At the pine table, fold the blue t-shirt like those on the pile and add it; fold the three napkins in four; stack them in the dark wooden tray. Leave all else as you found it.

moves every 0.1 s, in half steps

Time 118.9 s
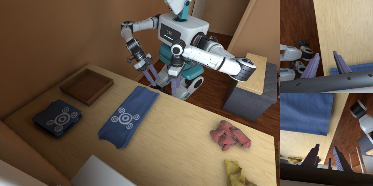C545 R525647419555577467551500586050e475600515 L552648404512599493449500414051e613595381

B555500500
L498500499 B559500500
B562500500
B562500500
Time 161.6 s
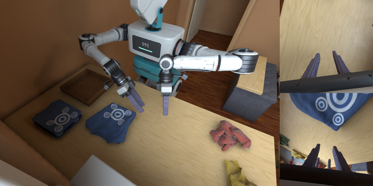C545 R506649371556578471511527596046e423596452 L536651367507596472489472404046e604578373

L498500499 B500500529
R497500501 B500500514
L497500501
L497500501
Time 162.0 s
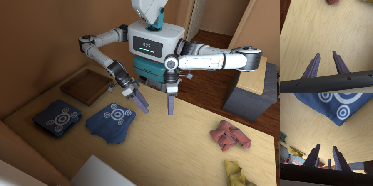C545 R510649370557578473507527596046e425596446 L541651368508596472493472404046e609578377

hold
R500500500
hold
hold
R494500499499496502500 L495500497498506499500
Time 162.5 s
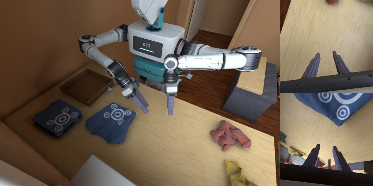C545 R510649370557578474507528596046e424596446 L540651368508596472492472404046e609577377

R485500499497494505500 L487500495499514497500
R474500498496490512500 L477498492498522495500
R466500496494484515500 L468498488497530494500
R463498496494482515500 L466500484497534494500
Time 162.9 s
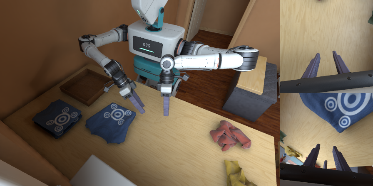C545 R504649369552582476495531595046e424595446 L535651365507595469473471408046e605576376

R462498495494482515500 L466498484496534495500
R460500494494482515500 L466498487496534495500
R462500495494482515500 L466498487497534494500
R462500495494484515500 L467498485497534494500e480492496
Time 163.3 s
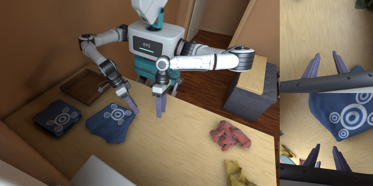C545 R495649368546586479478534591046e425594446 L527650362502594465448471419046e600575374

R462500495493484517500 L467498485497534494500e483492498
R462500495493482517500 L466498487496534495500e483496498
R462500495494482515500 L466498487496534495500
R462498495494482515500 L466498484497534494500
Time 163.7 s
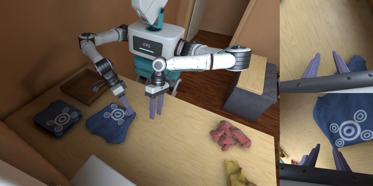C545 R487649367539590480462535585046e425592446 L520650359497593462428472437046e596574373

R462500495494484515500 L467500485497534494500
R462500495494484515500 L466500487497534494500
R462500495493482517503 L466498487497534494503
R462500495492482516500 L465498486497534494500
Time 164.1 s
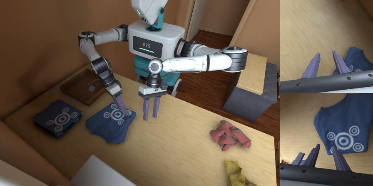C545 R478649366530593480446534577046e425591447 L512650355492592462412476459046e592575372

R462500495494484515500 L466498484496534495500
R462500495494484515500 L467498485496534495500
R463498496494482515500 L467498485497534494500e485496499
R461500497494482515500 L466498487497534494500
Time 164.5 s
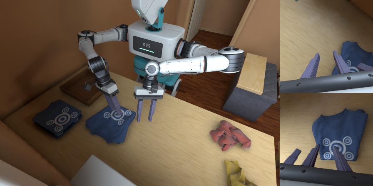C545 R471649365523595479435531569049e424589448 L506649352487592462404479481049e588575371

R460500494494482515500 L466498487496534495500
R463500494494484515500 L467500485497534494500
R462498495493484517500 L466498484497534494500
R461498497493482517500 L466498487497534494500
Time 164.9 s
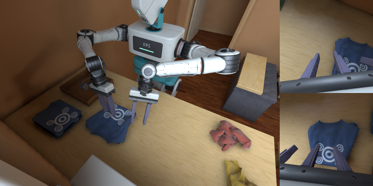C545 R461648363514596476421525556049e423588449 L497649348481592464402484510049e585576370

R462500495494482515500 L466498487496534495500
R463500496492482514500 L466498487496534495500
R462500495492484514500 L466498487497534494500
R462498495494484515500 L467498485497534494500
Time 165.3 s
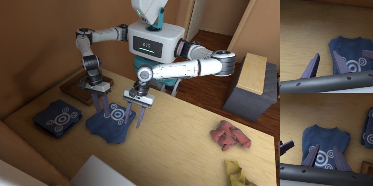C545 R452648362507596472412519544049e421588451 L490648345477592467407490536049e581577369

R462500495494482515500 L466498484497534494500e480500499
R463500496494482515500 L466500487496534495500
R462500495494484515500 L466498487496534495500
R462500495493484517500 L467498485497534494500
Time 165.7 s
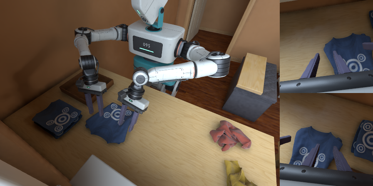C545 R444648361499595468405510531049e419587453 L482648342473592472420495559049e576578369

R463500496494482515500 L467498485497532494500
R466498496493484512500 L470500488496528495500
R474498498494488511500 L475498491497524496500
R483500498498492508500 L484500492497518496500
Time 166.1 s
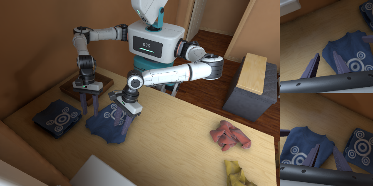C545 R438648361495593464402502520049e416587456 L477648339472593475432499573049e570580368

R488500498499496506500 L489500494498512499500
R492500498498498504500
hold
hold
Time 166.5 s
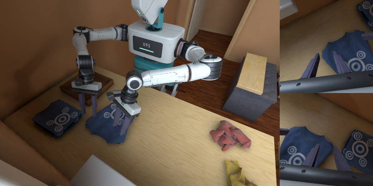C545 R436648360493593463402500518049e416587456 L475648339471593476436500577049e569581368

hold
R499506502503504499500 L503506499502496496500
R494514503506508497500 L504514500503492495500
R488526505511514497500 L505524498506488492500
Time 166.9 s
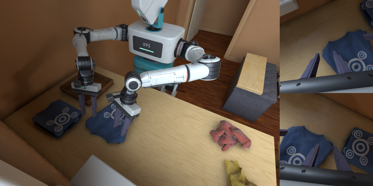C545 R435650361493594466403501523049e417588455 L476650339474594477433500574049e568581368

R486534504514520496497 L508532498510484490497
R489536503516522495500 L507536499513480489500
R491536504514522494500 L504538500510480490500
R495540502511518497500 L503540499507486490500
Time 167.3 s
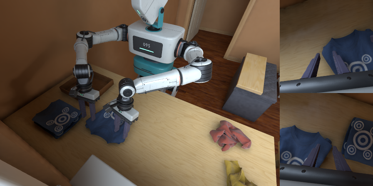C545 R432658361492597478408501538046e421591450 L477658338485597482423500564046e561584368

R497542501507510499500 L503540499506492494500
R500536500503504499500 L500538500
R500528500 L500532500
R498520499 L500524500
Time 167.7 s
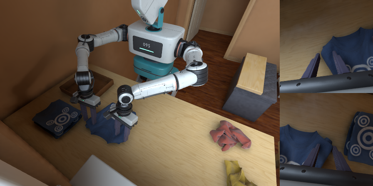C545 R432665361492598481409500541046e423595448 L477665338487598484422500562046e558588368

R500516500 L501514498
R500508500 L500508500
hold
hold
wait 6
